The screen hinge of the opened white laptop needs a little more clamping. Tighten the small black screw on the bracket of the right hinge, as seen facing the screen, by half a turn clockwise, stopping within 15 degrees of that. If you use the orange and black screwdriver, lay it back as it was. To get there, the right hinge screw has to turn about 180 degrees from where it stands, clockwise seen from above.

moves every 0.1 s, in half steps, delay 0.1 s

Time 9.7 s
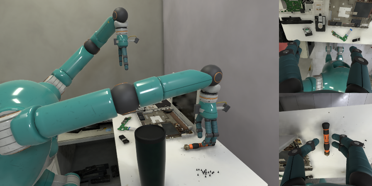C518 R553601402494600499518500402033t500474645i512524646m488524646e486551380 L477541487500600500520500402126t500575645i512426647m488426647e428519530

R500508496t500511497i500492498m500492498
R500510498t500502500i500499500m500499500
R500510498t500510497i500492498m500492498
R500510500t500497501i500502501m500502501
R500510500i500501501m500501501
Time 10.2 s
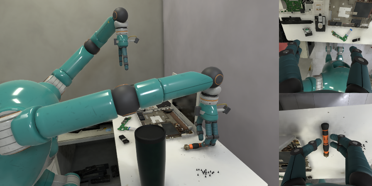C518 R553603401493600499519500402017t500484643i512518645m488518645e486552379 L477541487500600500520500402126t500575645i512426647m488426647e428519530

R500512500t500495502
R500512500i500501501m500501501
R500510500t500499501
R500510500
R500500500
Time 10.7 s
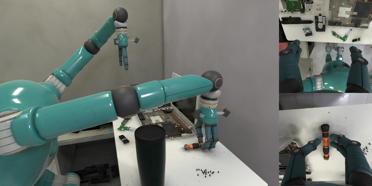C518 R553606401493600499519500402025t500479645i512520646m488520647e486552378 L477541487500600500520500402126t500575645i512426647m488426647e428518530

hold
hold
Ri500501500
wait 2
R498500500t500505500i500496500m500495500
R496500500
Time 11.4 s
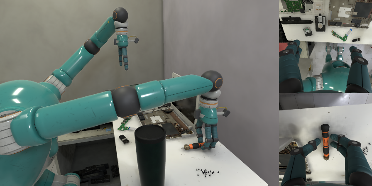C518 R553606401493600498519500402025t500479646i512520646m488520647e486552377 L477541487500600500520500402126t500575645i512426647m488426647e428519530

R496500500t500506500i500496500m500494500
Rt500506500i500495500m500494500
Rt500505500m500494500
Rt500500499i500495500m500499499
Rt500510496i500494498m500492497
